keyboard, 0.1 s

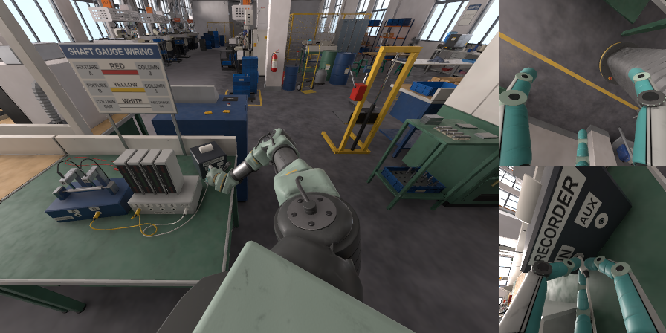R -211 611 666, -46 47 75, 24 88 -40, 7, tips 0 -11 144, 9 6 144, -10 7 144. L -502 294 -204, 0 100 0, 50 0 87, 142, tips 0 82 147, 71 -41 147, -71 -41 147. Base. Head -60 40. Camera 653, 0 64 77, 100 0 0

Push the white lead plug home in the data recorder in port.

R> w1 x1
